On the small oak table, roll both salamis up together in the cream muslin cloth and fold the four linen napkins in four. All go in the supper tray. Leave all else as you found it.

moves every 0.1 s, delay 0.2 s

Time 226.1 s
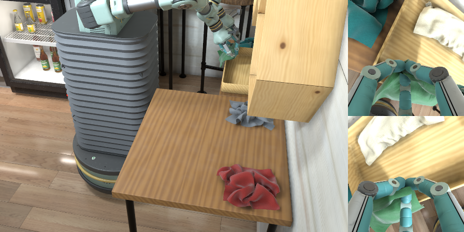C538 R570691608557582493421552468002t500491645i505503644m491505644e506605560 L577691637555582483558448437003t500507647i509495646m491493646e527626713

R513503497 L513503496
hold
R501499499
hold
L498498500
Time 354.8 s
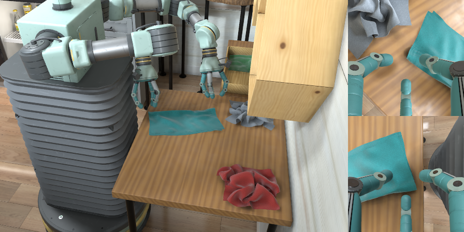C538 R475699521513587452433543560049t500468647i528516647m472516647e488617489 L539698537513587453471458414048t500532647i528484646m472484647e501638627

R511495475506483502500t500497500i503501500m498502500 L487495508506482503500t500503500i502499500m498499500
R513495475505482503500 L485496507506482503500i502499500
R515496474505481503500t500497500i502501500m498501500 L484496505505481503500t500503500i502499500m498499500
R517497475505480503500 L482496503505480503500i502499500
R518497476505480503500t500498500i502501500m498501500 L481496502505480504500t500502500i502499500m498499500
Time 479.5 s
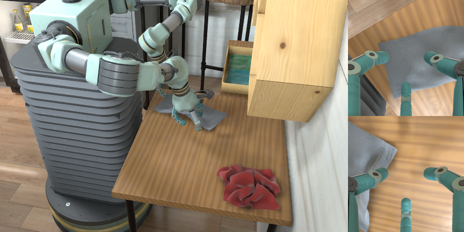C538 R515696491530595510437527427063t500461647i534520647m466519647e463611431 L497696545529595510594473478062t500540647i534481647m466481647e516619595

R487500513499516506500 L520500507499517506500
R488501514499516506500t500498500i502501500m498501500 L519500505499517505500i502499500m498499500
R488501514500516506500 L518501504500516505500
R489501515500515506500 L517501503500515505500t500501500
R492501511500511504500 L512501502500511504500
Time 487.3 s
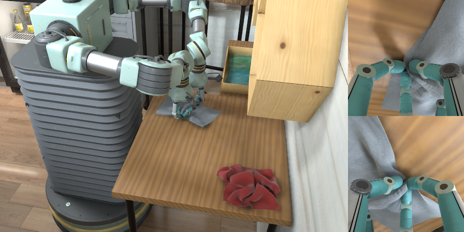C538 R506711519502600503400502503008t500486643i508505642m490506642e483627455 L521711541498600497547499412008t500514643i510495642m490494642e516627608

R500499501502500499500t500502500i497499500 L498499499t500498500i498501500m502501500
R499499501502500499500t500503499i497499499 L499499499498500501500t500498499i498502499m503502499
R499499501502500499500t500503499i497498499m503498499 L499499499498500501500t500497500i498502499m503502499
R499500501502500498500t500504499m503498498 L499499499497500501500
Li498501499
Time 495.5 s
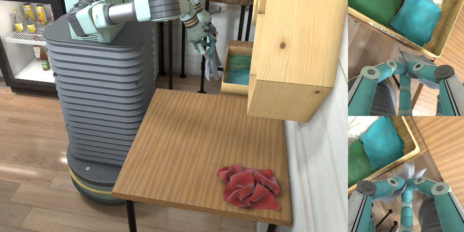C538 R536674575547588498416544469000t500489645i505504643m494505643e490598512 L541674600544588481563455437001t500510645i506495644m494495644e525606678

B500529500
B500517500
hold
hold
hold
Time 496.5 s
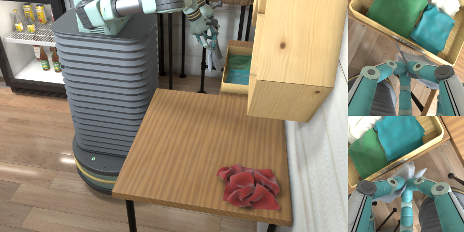C538 R540674592547588498416545469000t500489645i505504643m494505643e494598530 L545674618544588481563455437001t500510645i506495644m494495644e529606697

hold
hold
R500502507500500499500 L501502508500500499500
R501505515 L502505515
R502508521 L504508521500499498500
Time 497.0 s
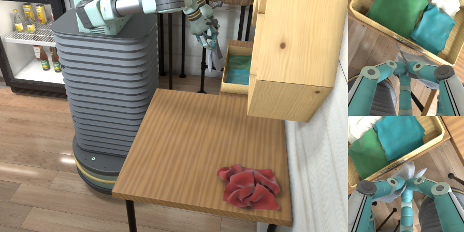C538 R540674592547588498416545469000t500489645i505504643m494505643e494598530 L545674618544588481563455437001t500510645i506495644m494495644e529606697

R503508523500500499500 L504508523
R503508522500500498500 L504508522
R503508521 L503508521500500499500
R503508519 L502508519
R503508518500500498500 L503507518500500498500
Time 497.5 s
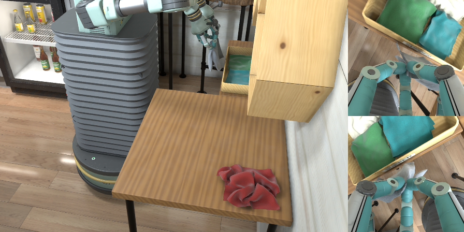C538 R541677600549587498416546469000t500489645i505504643m494505643e498600537 L547677626545587482563454438001t500510645i506495644m494495644e528609704

R503508517 L503507517
R503508517 L503507517
R504507516500500499500 L503507517500500499500
R505507516 L505507516
R506507515499500499500 L507507515500500499500
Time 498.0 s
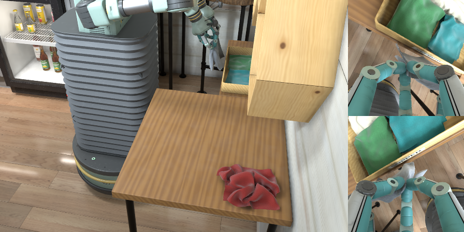C538 R543681608550586498417547469000t500489645i505504643m494505643e502603544 L549681634547586481562453438001t500510645i506495644m494495644e526612712

R508507514 L508507513500500499500
R509507510500500498500 L509507511
R510506507 L509507507500500498500
R510506502500500498500 L510506503
R511506499500500498500 L511506499500500498500
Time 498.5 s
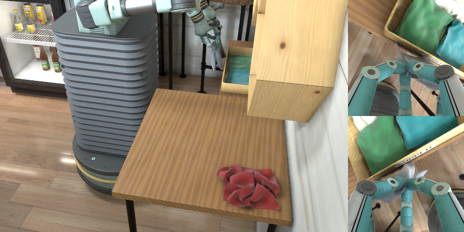C538 R546684614551586497418548469000t500489645i505504643m494505643e505606551 L552684639548586481562452438001t500510645i506495644m494495644e523615718

R513506497499500497500 L513505497499500498500
R515505496500500497500 L515505496499500497500
R517505496499500497500 L517504496499500496500e503505495
R518504496500500497500 L518504496
R518504495 L519504495500500497500
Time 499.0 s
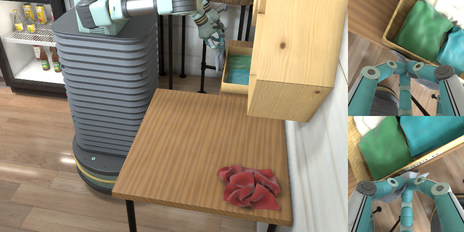C538 R552687614554584497420551469000t500489645i505504643m494505643e506610553 L558687640550584481560450438001t500510645i506495644m494495644e524618718

R519504495500500498500 L519504495
R519504494 L519504495
R519504495 L519503495
R519503496 L519502495
R519502496 L520502495
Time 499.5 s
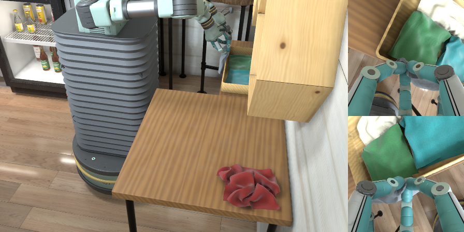C538 R561689612556583496421552469000t500489645i505504643m494505643e506613553 L566689638553583480559448438001t500510645i506495644m494495644e525620716

R520502495 L520502495
R520502495500500500500 L520503495500500501500
R521502495 L520502495
R520502495 L520502495
R520502495501500501500 L520502496
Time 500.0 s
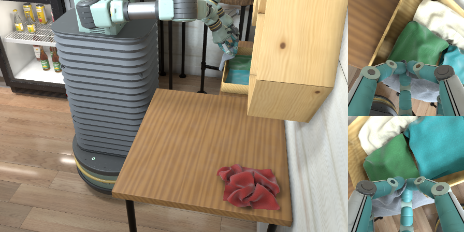C538 R569691610556583496421552468000t500489645i505504643m494505643e507616553 L575691636552583480559448438001t500510645i506495644m494495644e526622713

R519503495 L519503495500500500500
R519504495 L519504495
R518505495 L519504495
R519505495500500500500 L519505496500500501500e505504486
R518505496 L518505496
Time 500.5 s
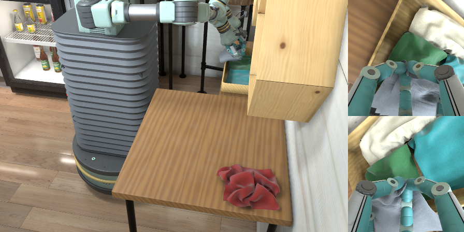C538 R578693608555584497420551469000t500489645i505504643m494505643e508620555 L583693634552583480559449438001t500510645i506495644m494495644e528624709

R518506496 L518506496
R517506496 L517506496
R516506496500500501500 L516507496
R513506496 L514506496500500500500
R508504497 L509504497
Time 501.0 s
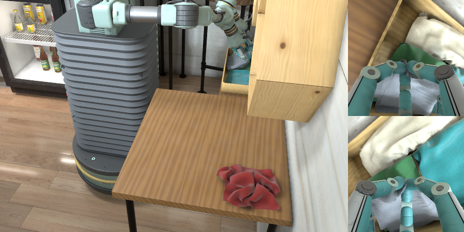C538 R585696607555584497420551469000t500489645i505504643m494505643e509624558 L590696632551584480560449438001t500510645i506495644m494495644e530625704

hold
R500499499
hold
hold
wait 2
R501502499 L501501499501500501500
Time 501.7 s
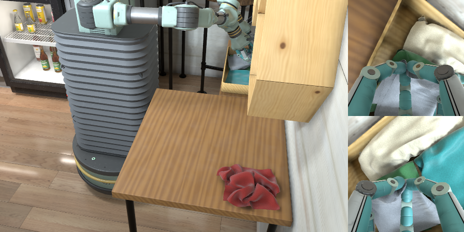C538 R589698606554584496419550469000t500489645i505504643m494505643e509627560 L594698632550584480560449438001t500510645i506495644m494495644e530627701

R503505498501500501500 L503504499501500502500
R505507498501500502500 L505506498
R506508498501500503500 L506507498500500502500
R506507498 L506507497500500502500
R506507498500499502500 L506507498501500502500
R505507498500499502500 L506507498501500502500
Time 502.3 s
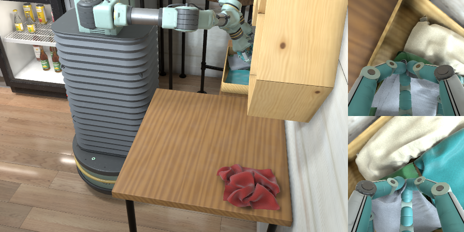C538 R591700605552585497418549469000t500489645i505504643m494505643e509629562 L596700631549585481561451438001t500510645i506496644m494495644e531629699

R505507498 L506507498501500502500
R503504498501500501500
hold
hold
hold
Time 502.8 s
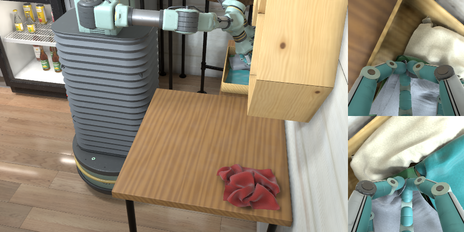C538 R593704605550587498417546469000t500489645i505504643m494505643e509633565 L599704631546587482563454437001t500510645i506495644m494495644e532631696

hold
hold
hold
hold
R498498499
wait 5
R499498499t500508496i492494494m508494495 L499498499t500491495i491506494m509507494
Rt500504499i498498499m502497499 Lt500496498i497503498m503503498
R499497499t500496501i506503502m494502502 L499497499t500504501i506498502m494498502
R499497499t500494502i509504503m491504503 L500497499t500507502i509496503m491497503
R500496499t500490502i513507503m488506503 L501496499t500511502i512494503m487495503
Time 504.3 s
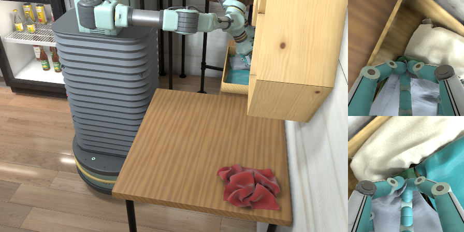C538 R594704605549587498417547469002t500489645i506504644m494505644e509633565 L599704631546587482563454437001t500510645i506495644m494495644e532631695

R501496499i509505502 L501496499t500508501m491496502
R502496499499500499500t500493500i507504501m493504501 L502495499500500499500t500507500i507496501m493496501
R502496498t500497500 L502495499
R502495498t500496500i505502500m496502500 L503495499500500498500t500505500i504497500m496497500
R502495497500500499500t500497500 L503495499i503498500
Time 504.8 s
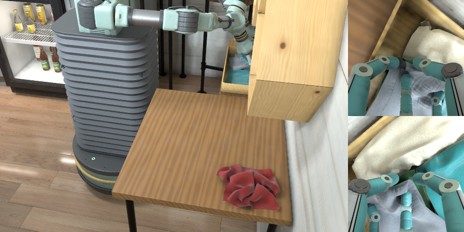C538 R595703604550587498417547469028t500478647i518511647m481511647e509633565 L600703630546587482563454437027t500522647i519489647m481490647e532631695

R502495498500500498500t500495500i505503500m496502500 L503495499t500505500i504498500m496497500
R502495498i503502500 L503495499499500499500t500503500
R502495498t500496500i503502500m496502500 L503496499t500503500i504498500m496498500
R502496498500500499500 L502496499499500499500t500502500
R501496498i502501500 L501497500500500499500t500502500
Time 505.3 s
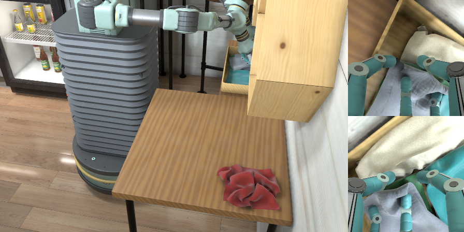C538 R596701604551586497418548469039t500472647i524514647m477514647e509633566 L602701630547586481562452438038t500528647i523487647m477486647e532630694

R500497498500500499500t500499500 L500497499
hold
hold
L499498500
hold
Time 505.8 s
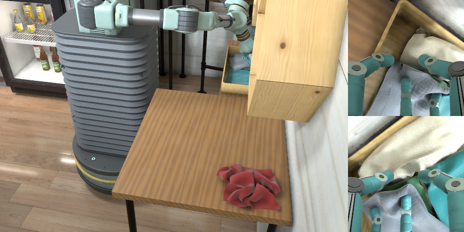C538 R597701603552585497419549468044t500470647i526515647m475515647e510632566 L603701630548586481561452438043t500530647i525485647m474485647e532630694

hold
R499496499499501499500
R500494498499501497500
R501493497498501496500
R501493496498500496500
R501492496497501496500
R501492496497501496500
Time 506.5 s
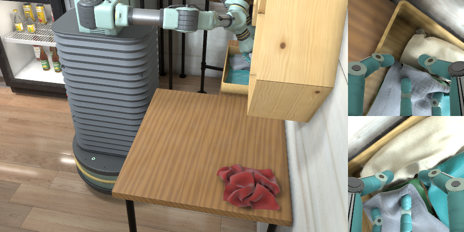C538 R598699603554584495420550468044t500470647i526515647m474515647e510632566 L603701630548586481561452438043t500530647i525485647m474485647e532630694

R501493497497501497500
R502495497498500497500
R502497498498500497500
R502497497498501497500
R502497497497501497500
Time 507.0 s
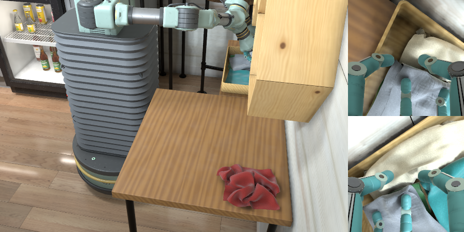C538 R599697602558581492421552467044t500470647i526515647m474515647e510630566 L603701630548586481561452438043t500530647i525485647m474485647e532630694

R502497497
hold
R499498499499500499500
hold
hold
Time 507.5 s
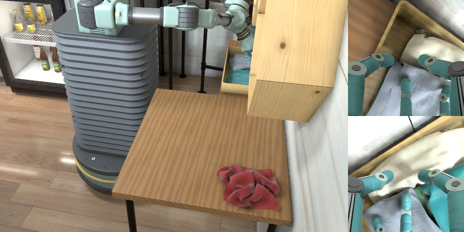C538 R601697601560579489423554466044t500470647i526515647m474515647e510630567 L603701630548586481561452438043t500530647i525485647m474485647e532630694

hold
R498497499 L498496499500500498500
R497496499500500499500 L498494499
R496494499 L497492499499500497500
R495493499500500498500 L496491499499500497500
R493492498 L496491499499500497500
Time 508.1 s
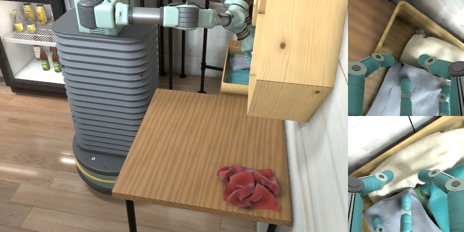C538 R601696601561579488423554466044t500470647i526515647m474515647e510630567 L603700630549585481561451438043t500530647i525485647m474485647e532630695

R491492498 L495490499500500497500
R488492497 L493490498
R485492496 L490489497
R478492493501500502500e499485485 L484488496500499499500
R472491490501500503500t500502499i498499499m501499499e496482477 L478488495499499500500t500499500i499500500m501500500
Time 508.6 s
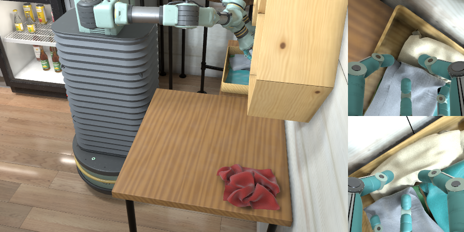C538 R599694600562577488424556466044t500470647i526515647m474515647e509627564 L602697630552583480559448438043t500530647i525485647m474485647e531628697

R464491486502500505500t500501500i499500500m501499500 L471488493499499501500
R459491482502500506500t500501500i499499500 L466488491499498502500i499501500m502501500
R458492477502500507500t500504499i495497498m505497499 L464488489t500499500m501501500
R460491475502500506500t500501500i499500500m501500500 L464489487499498502500i499501500m501501500
R463492472502500506500t500504499i495497499m505498499 L466491485499498502500t500499500
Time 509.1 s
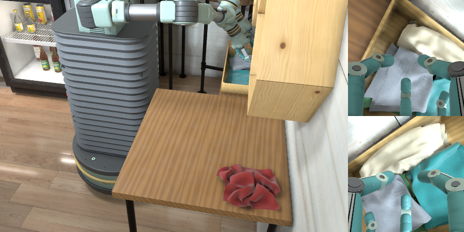C538 R587691597559580490422553467042t500471647i525514647m475514646e508619554 L594693628552583480560448440042t500529647i525485647m475485647e531625700

R467492471503500506500t500499500i501501500m499500500 L469490483499498502500i499501500m502501500
R470493468503500506500i501500501m499501501 L471491480499498503500t500499500i499500500m501500500
R472493466503501505500t500499501m498501501 L473491478499498504500i498501499m502501499
R472493464503501505500 L474492476499497505500t500499500i499500500m500500499
R474493463503501504500 L475492475499497505500e504493477
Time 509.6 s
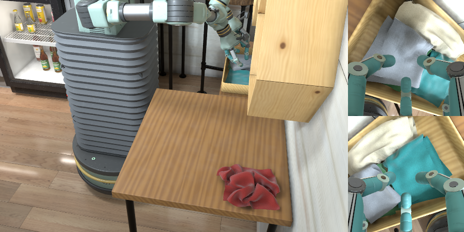C538 R573689586552585493418548468036t500473646i522513646m478513646e502613538 L580689622551584480563448442038t500528647i524487647m477487647e531621699

R475493462503502504500 L475492473499497505500m499500500e504493474
R476494461503502504500t500501500i499500500 L476493473499497505500t500499499i499501499m500501500e503492476
R478494461503502504500 L478494473499497506500t500499500i500501500m500500501e503495475
R481494461502502504500 L480494473499497506500i500501500e503499474
R483495463502502504500 L482494474498497506500i501500500e503501474
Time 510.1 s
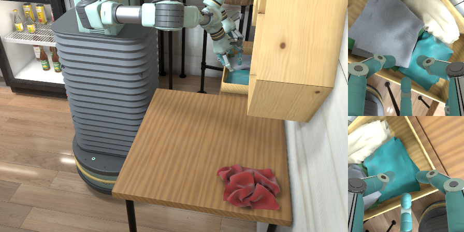C538 R562687571547588496415544472038t500473647i524513647m477513647e493611522 L570686612546587481569452445037t500527647i523487647m477487646e532618691

R485496464502502503500 L484495475499497505500
R487496467502502503500 L486496477499497504500i500499500
R489497471502502502500 L488497480499498504500
R492497481 L491498486
hold
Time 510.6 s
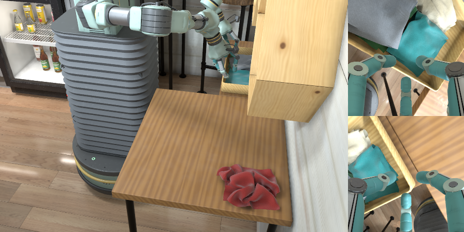C538 R555685557543590497412541475037t500474647i523513647m477513647e482609510 L563685602540590482574456449036t500526647i523487646m477487647e533617681

R498498498
hold
hold
hold
hold
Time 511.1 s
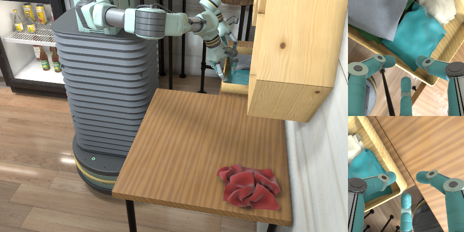C538 R553685551542591498411540477037t500474647i523513647m477513647e479610506 L561685598538591481576458450036t500526647i523487646m477487647e533617677

R499499502 L499499502
hold
hold
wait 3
R500498501 B500496500
B500490500
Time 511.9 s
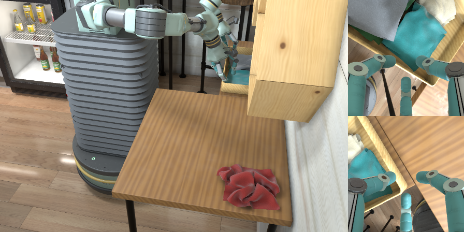C538 R553685551542591498411540477037t500474647i523513647m477513647e479610506 L561685598538591481576458450036t500526647i523487646m477487647e533617678

B500482500
B500474500
B500466500
B500459500
B500452500
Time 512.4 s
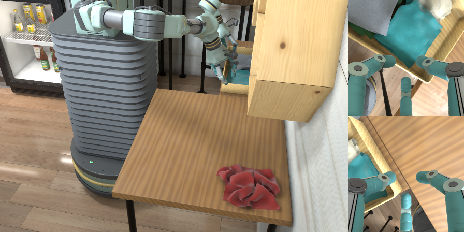C538 R552685544541591498411540477037t500474647i523513647m477513647e478610500 L559685591538591481576458450036t500526647i523487646m477487647e531617672

B500446500
B500441500
B500437500
B500433500
B500430500
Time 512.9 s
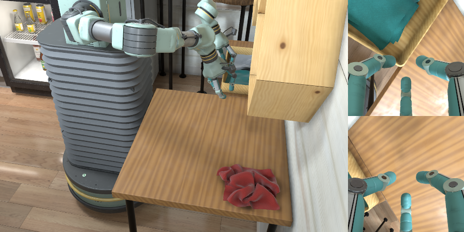C538 R547685522541591498411540477037t500474647i523513647m477513647e473610477 L554685568538591481576458450036t500526647i523487646m477487647e526617648

B500427500
B500425500
B500425500
B500425500
B500426500
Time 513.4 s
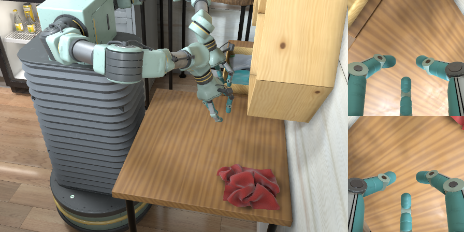C538 R538685483542591498411540477037t500474647i523513647m477513647e465610442 L545685530538591481576458450036t500526647i523487646m477487647e518617613

B500428500
B500431500
B500435500
B500439500
B500444500
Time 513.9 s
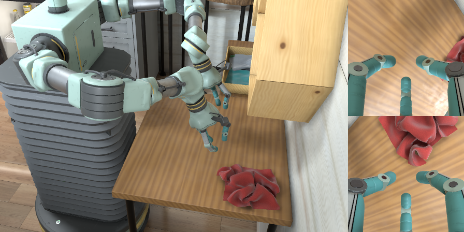C538 R530685448542591498411540477037t500474647i523513647m477513647e457610406 L538685494538591482576458450036t500526647i523487646m477487647e511617578

B500450500
B500456500
B500463500
B500470500
B500478500
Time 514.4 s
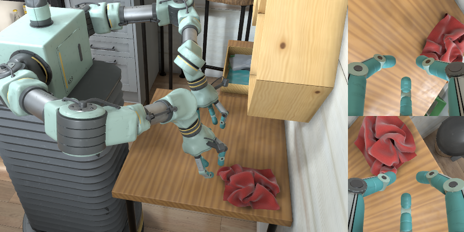C538 R525685422542591498411540477037t500474647i523513647m477513647e451610380 L532685469538591482576458450036t500526647i523487646m477487647e505617551

B500486500
B500493500
hold
hold
hold
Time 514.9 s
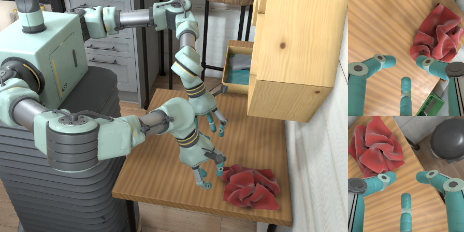C538 R523685414542591498411540477037t500474647i523513647m477513647e449610370 L530685461538591482576458450036t500526647i523487646m477487647e502617541

hold
hold
R503502498 L501502495496496502500
R507504497499499499500 L503506490493492504500
R511507496499498499500 L505510485490489506500
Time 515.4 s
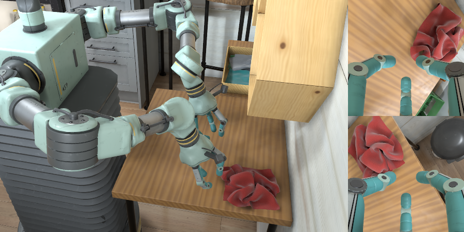C538 R523685414542591498411540477037t500474647i523513647m477513647e449610370 L530685461538591481576458450036t500526647i523487646m477487647e502617541

R512508495 L506511483489488507500t500501500
R512509494499498499500 L505511482489487507500
R512508494499498499500 L505511482489487507500
R512508494498498499500 L505510482489487507500
R512508494498498499500 L505511483488488507500i501500500m499499500
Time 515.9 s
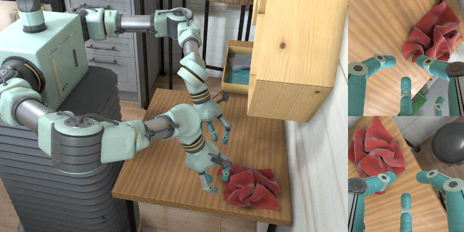C538 R528688412542591498412541475037t500474647i523513647m477513647e450612370 L532689455533591475586460468037t500527647i523487646m477487647e503624539

R512509494 L505511483488488507500
R511508494499498499500 L506511483488488506500
R511508494499498499500 L506510483489487506500
R511508495499498499500 L505511482489487506500t500501500i501499500
R512508495499498499500 L505510482489487507500
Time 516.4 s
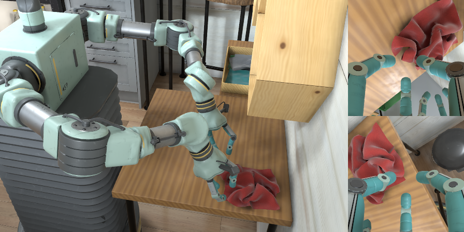C538 R533692409543590498413541472037t500474647i523513647m477513647e452615372 L535694447529589466594466490038t500527647i524487646m476486647e503633536

R511508495 L504510483489488507500
R508505496499499499500 L503507489
hold
L500500499498499500500
R499498501
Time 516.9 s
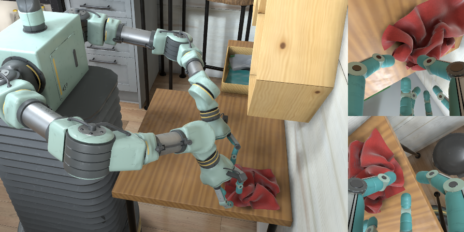C538 R537696407544590498414541469037t500474647i523513647m477513647e454619373 L537699440527587459596475510040t500528647i524486646m476486647e501642532

hold
L499498501500500500500
hold
L499499501
L499503501
L500507500
L501511500
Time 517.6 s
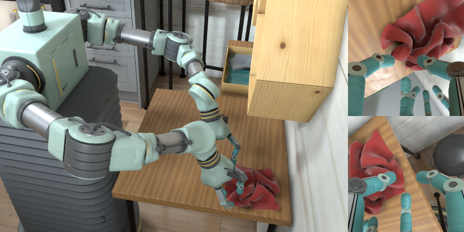C538 R538696407544590497414542469037t500474647i523513647m477513647e454619373 L537699439527587458596475510040t500528647i524486646m476486647e501643532

L502512500
L502512500
L501511500
L501509500
L500507501
